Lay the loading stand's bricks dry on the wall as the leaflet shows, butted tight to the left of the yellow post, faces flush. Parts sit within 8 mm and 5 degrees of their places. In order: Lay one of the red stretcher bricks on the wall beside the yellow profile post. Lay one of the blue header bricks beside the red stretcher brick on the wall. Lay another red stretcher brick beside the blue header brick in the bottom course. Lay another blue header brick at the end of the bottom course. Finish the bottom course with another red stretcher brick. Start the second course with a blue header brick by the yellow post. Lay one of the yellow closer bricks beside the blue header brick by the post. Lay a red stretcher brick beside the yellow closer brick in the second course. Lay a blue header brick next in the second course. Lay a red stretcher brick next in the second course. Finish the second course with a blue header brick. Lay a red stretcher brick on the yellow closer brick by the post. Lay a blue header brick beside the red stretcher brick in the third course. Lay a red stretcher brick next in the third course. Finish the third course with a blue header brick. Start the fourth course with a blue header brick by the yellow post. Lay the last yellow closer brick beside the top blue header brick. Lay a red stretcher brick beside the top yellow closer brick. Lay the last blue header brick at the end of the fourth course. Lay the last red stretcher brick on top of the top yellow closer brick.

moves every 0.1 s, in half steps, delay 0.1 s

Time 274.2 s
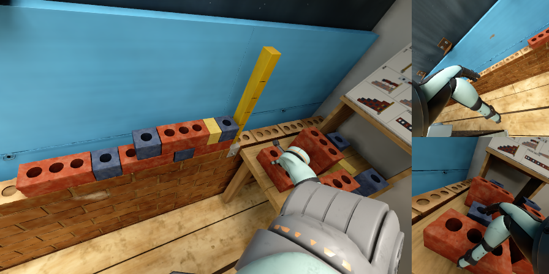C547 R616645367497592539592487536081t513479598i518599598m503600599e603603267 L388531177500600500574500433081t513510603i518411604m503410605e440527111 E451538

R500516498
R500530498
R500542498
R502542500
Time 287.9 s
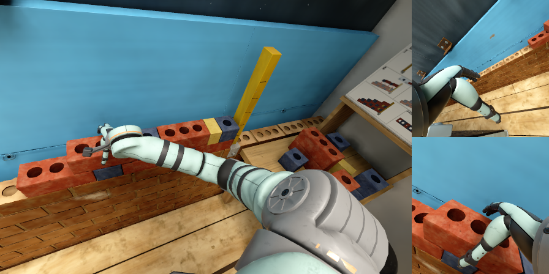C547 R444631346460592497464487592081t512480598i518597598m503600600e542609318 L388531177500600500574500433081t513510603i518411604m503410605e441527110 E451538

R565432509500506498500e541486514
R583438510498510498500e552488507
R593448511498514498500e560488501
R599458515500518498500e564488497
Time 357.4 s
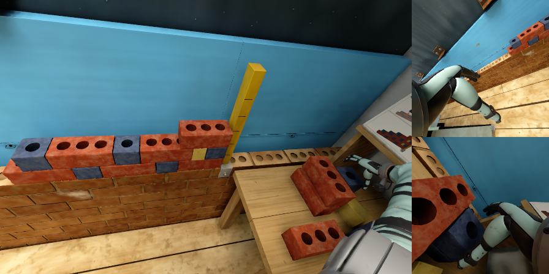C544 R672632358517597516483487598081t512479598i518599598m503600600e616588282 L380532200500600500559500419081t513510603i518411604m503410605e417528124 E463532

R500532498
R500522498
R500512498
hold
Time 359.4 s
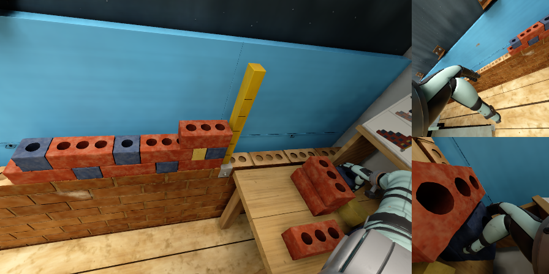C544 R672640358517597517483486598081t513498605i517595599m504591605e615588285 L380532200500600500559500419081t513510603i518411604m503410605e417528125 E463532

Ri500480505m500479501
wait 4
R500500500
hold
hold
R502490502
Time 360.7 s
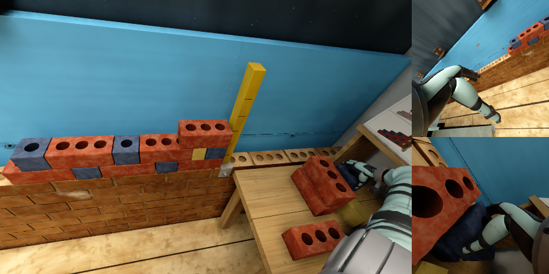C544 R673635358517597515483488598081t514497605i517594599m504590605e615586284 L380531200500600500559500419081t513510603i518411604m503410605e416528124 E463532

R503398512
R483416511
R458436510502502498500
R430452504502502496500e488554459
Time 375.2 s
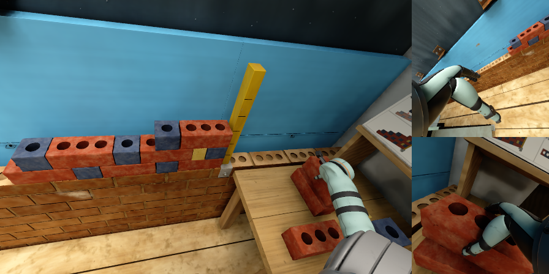C544 R649641358509592539599487507081t512495604i518592601m504589605e608605266 L380532200500600500559500419081t513510603i518411604m503410605e417528125 E463532

R498498500
hold
R498496500
hold
R498494500
Re504496502
R498492500
hold
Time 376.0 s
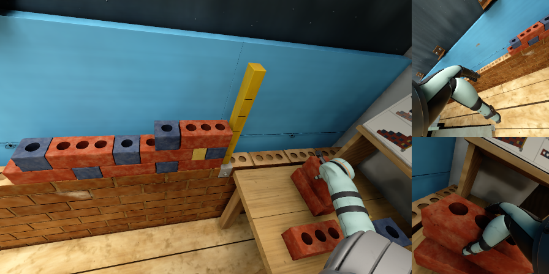C544 R649641358509592539599487507081t512495604i518593601m504589605e608605265 L380532200500600500559500419081t513510603i518411604m503410605e417528124 E463532

R498490500
hold
R498488500
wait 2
R498486500t503528500i499475505m500482501
hold
R500484500
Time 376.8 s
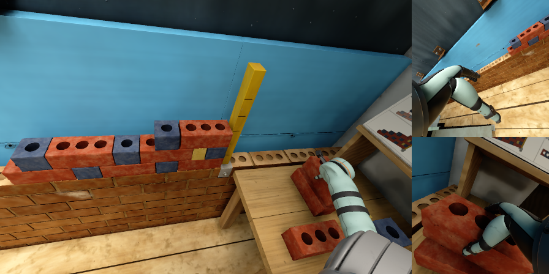C544 R649640358509592538599487507081t512495604i518592601m503589605e608605265 L380531200500600500559500419081t513510603i518411604m503410605e416528124 E463532

hold
R500484498
R498482498
hold
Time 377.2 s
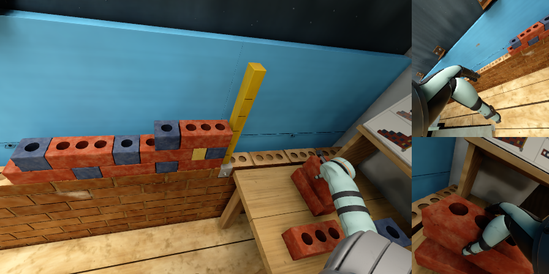C544 R649640358509592538599488507081t512495604i517592601m503589605e608605265 L380531200500600500559500419081t513510603i518411604m503410605e416528124 E463532

R498480498
hold
R500480496t500528500m502483501
R500478496t501532500i500477505m501486501
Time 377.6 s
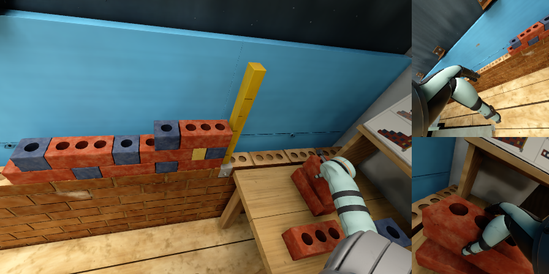C544 R649640358508592539599488507081t513495604i517592601m502588605e608605265 L380531199500600500559500419081t513510603i518411604m503410605e416528123 E463532

R498478496
R498478496
R498478494
R498478494
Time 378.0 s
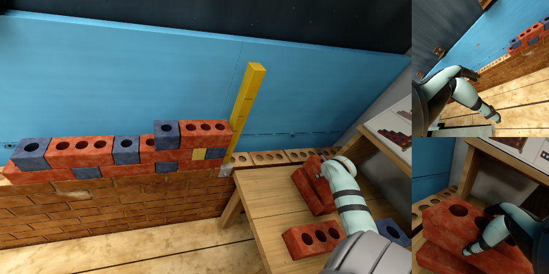C544 R649639358508592539599488507081t512495604i517591602m502589606e608604265 L380531199500600500559500419081t513510603i518411604m503410605e416528123 E463532

R498478494
R498478496
R498478496
R498470492
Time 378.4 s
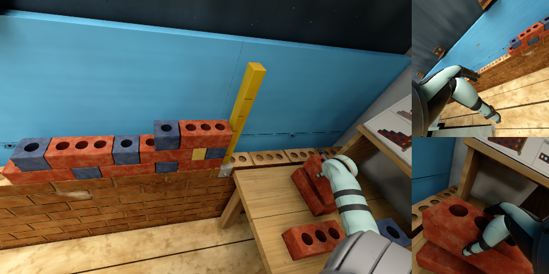C544 R649638358508592538599488507081t511495604i517591602m502588606e608604265 L380531199500600500559500419081t513510603i518411604m503410605e416528123 E463532

hold
hold
hold
hold
R498482496
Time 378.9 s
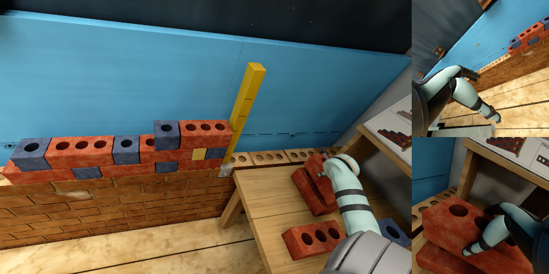C544 R649636357508592538599488507081t511495604i517591602m502589606e608604264 L380531199500600500559500419081t513510603i518411604m503410605e416528123 E463532

hold
R496480494
hold
R496482494
hold
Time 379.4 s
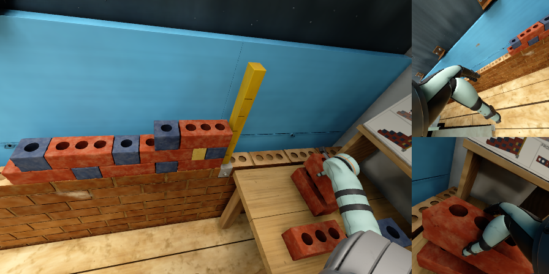C544 R648636357508592539599488507081t511495604i517591602m502589606e608604264 L380531199500600500559500419081t513510603i518411604m503410605e416528123 E463532

hold
R498478494
R496474494
R492470494
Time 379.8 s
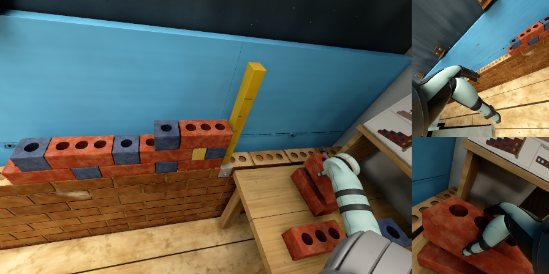C544 R648635357508592538599488507081t511495604i517591602m502589606e608604264 L380531199500600500559500419081t513510603i518411604m503410605e416528123 E463532

R484464495
R474458495
R464454496e494506504
R450448495500498500500e492508502
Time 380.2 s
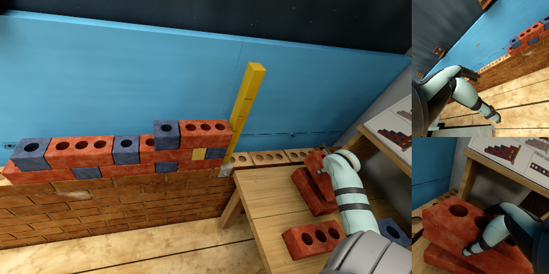C544 R644630357509592539599488507081t511495604i517591602m502589606e607605264 L380531199500600500559500419081t513510603i518411604m503410605e416528123 E463532

R438442495500492498500e488510501
R426436496500482498500e490508499
R414432494498474500500e494506496
R404426493498464500500e500502494
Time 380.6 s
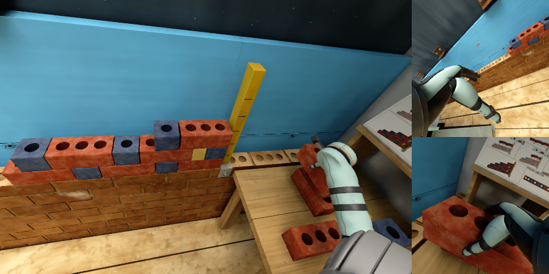C544 R630620356506592540598487516081t511495604i517591602m502589606e605607264 L380531200500600500559500419081t513510603i518411604m503410605e416528123 E463532

R398422495500456500500e508494496
R398426497500452500500e512492501
R400432497498450500500e516488505
R402438499498448500500e518486509
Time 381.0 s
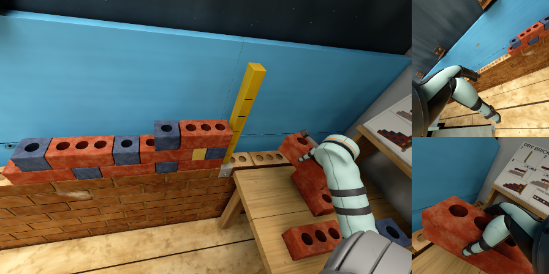C544 R608607355493592539587486547081t511495604i517591602m502589606e606607263 L380531200500600500559500419081t513510603i518411604m503410605e417528123 E463532

R402444499500448498500e517482515
R400450501500450500500e517482523
R398452501500450500500e516482531
R392456504502450500500e510484540
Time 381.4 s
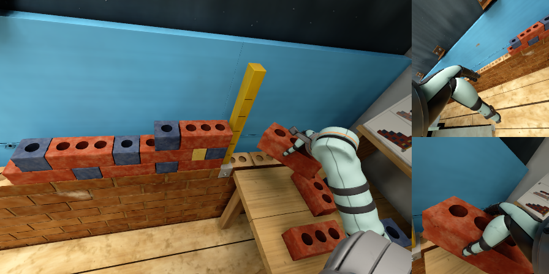C544 R585599355480592534563486576081t511495604i517591602m502589606e609603266 L380532200500600500559500419081t513510603i518411604m503410605e417528123 E463532

R384460506502450502500e507484550
R378464508502450502500e497486562
R372468511502452502500e490486571
R370470511502456502500e482486577
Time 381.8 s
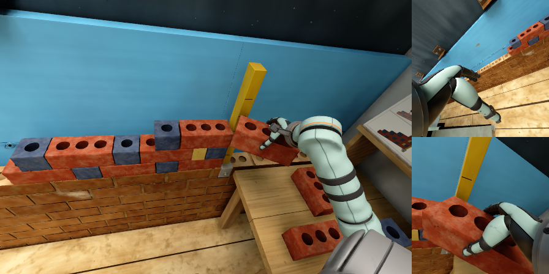C544 R559594356468591525531485594081t511495604i517591602m502589606e609601276 L380531199500600500559500419081t513510603i518411604m503410605e417528123 E463532

R370474509502458502500e472488582
R368476511502462502500e460492584
R368478511502466502500e448494585
R368480511502470502500e438494581
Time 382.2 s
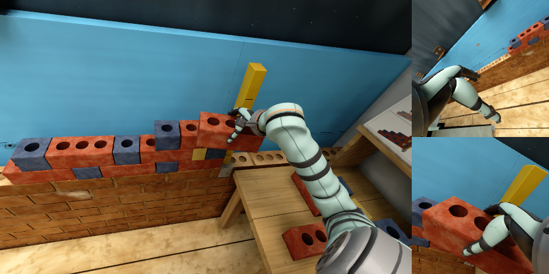C544 R530592358462591516502484599081t511495604i517591602m502589606e601598293 L380531199500600500559500419081t513510603i518411604m503410605e417528123 E463532

R368482511502472502500e426496578
R368480511502480502500e414500573
R368482509502488502500e399500565
R368482509e389498556
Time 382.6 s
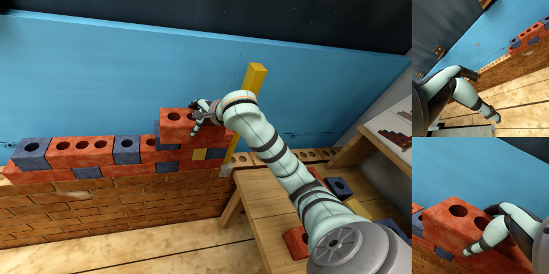C544 R501592359460591509485483598081t511495604i517591602m502589606e583598309 L380531199500600500559500419081t513510603i518411604m503410605e417528123 E463532

R368480507e382496546
R368480505e382492536
R370482505e383488526
R382484502e395484517
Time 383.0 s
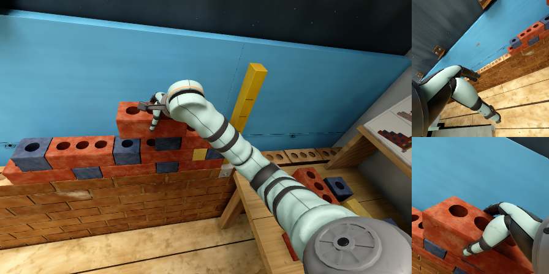C544 R472592361459591509484484597081t511495604i517591602m502588606e558597318 L380532199500600500559500419081t513510603i518411604m503410605e418528123 E463532

R394486501e410480511
R416494502e430482506
R438502503e452488500
R460516504e474496497
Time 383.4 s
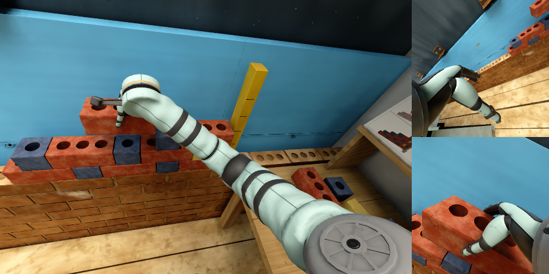C544 R451594362459591509484484597081t512495604i517591602m502588606e539593319 L381532199500600500559500419081t513510603i518411604m503410605e419528123 E463532

R478528507e490502497
R494536506e504508494
R504536504e510512493
R508530502e512510493
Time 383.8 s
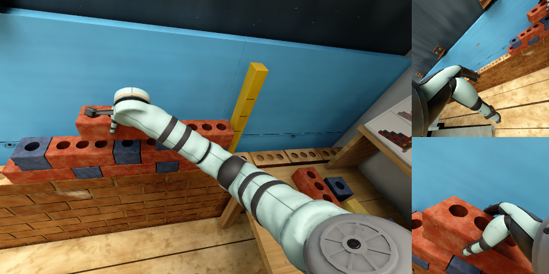C544 R447604364459591509484483597081t511495604i517591602m502588606e536595317 L381531199500600500559500419081t513510603i518411604m503410605e419528123 E463532

R508526500e510508493
R508514498e508506496
R508510496e506504498
R506500498e502502500
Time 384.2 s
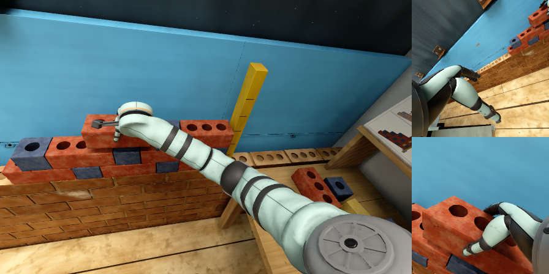C544 R447613365459591509484483597081t511495604i517591602m502588606e538597316 L381531199500600500559500419081t513510603i518411604m503410605e418528123 E463532

R506492498e500498500
R506488496e500498500
Re498496502
hold
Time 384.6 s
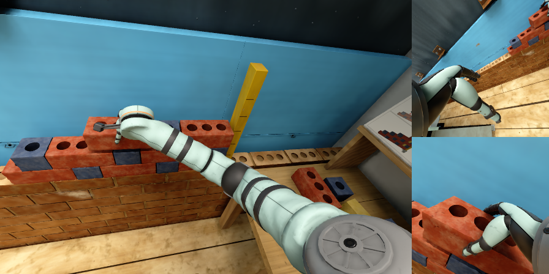C544 R448615365459591509484483597081t511495604i517591602m502588606e539598315 L381532199500600500559500419081t513510603i518411604m503410605e418528123 E463532

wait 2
R504484498502500500500
R508486498
R512492497
R516496499502498500500
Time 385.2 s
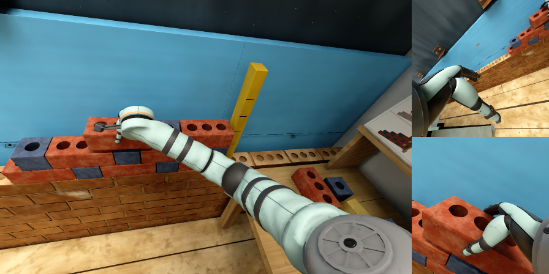C544 R448615365459591509484483597081t511495604i517591602m502588606e540598316 L381532199500600500559500419081t513510603i518411604m503410605e418528123 E463532

R518496499
R516494499
R512494499
R508492498
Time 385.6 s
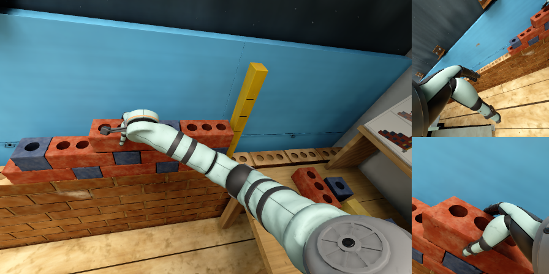C544 R450618366458590509483482597081t511495604i517591602m502588606e542599315 L381531199500600500559500419081t513510603i518411604m503410605e418528123 E463532

R506490496502500500500
R504498496t501516502i500489503m501493501
Rt501500500i500500501m500500501
R504494496500500500500t500499500i500501499m500501499
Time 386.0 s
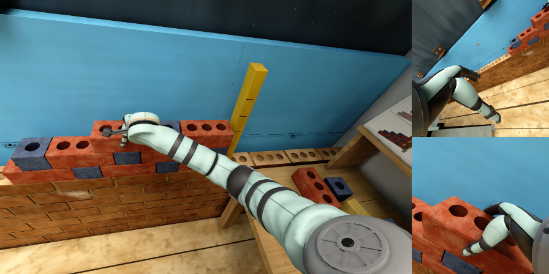C544 R451619366458590510483482597081t511494604i517592602m502589606e543600315 L381532199500600500559500419081t513510603i518411604m503410605e418528123 E463532

Rt500499500i500500499m500501499
Rt500498500i500500499m500501499
Rt500498500i500502499m500502499
Rt500492497i500506497m501504497
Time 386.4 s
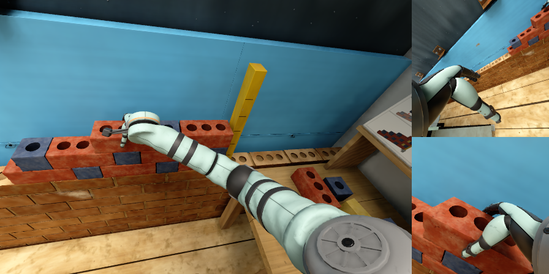C544 R450619366458590510483482597081t511492604i517594600m502592605e542600316 L380532199500600500559500419081t513510603i518411604m503410605e418528124 E463532

R502498500t501493497i500507496m501504497
Rt501494497m501502498
Rt501498499i501501500m501499501
Ri501497502
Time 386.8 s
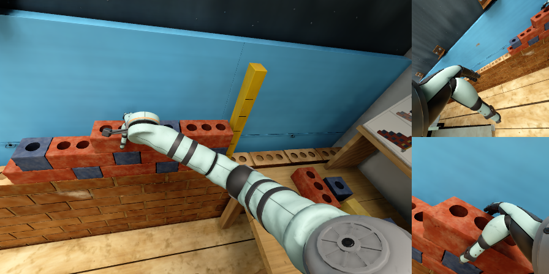C544 R450619366458590510483482597081t512485601i517601597m503595602e542600316 L380532199500600500559500419081t513510603i518411604m503410605e418528124 E463532

Ri500496503m500499501
Ri500495503
Ri500496503
Ri500496502
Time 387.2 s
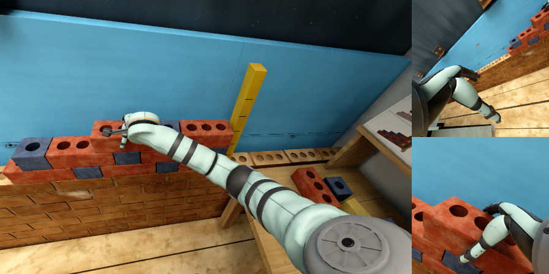C544 R450619366458590510483482597081t513485601i518597600m503594603e542600316 L380532199500600500559500419081t513510603i518411604m503410605e418528124 E463532

hold
hold
R506498500i500498501
R506500500
hold
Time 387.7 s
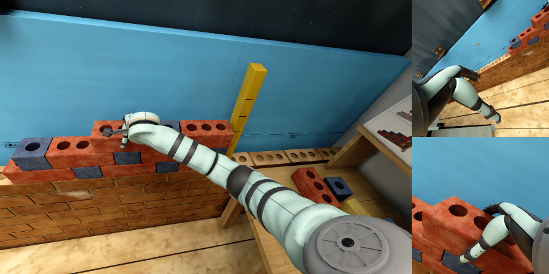C544 R451619367458590510483482597081t513485601i518595601m503594603e543600316 L380532199500600500559500419081t513510603i518411604m503410605e418528124 E463532

hold
R504496500
R504486500t498495497i499503498m500506496
R506474498
R518460497t499496497i500504497e512488509
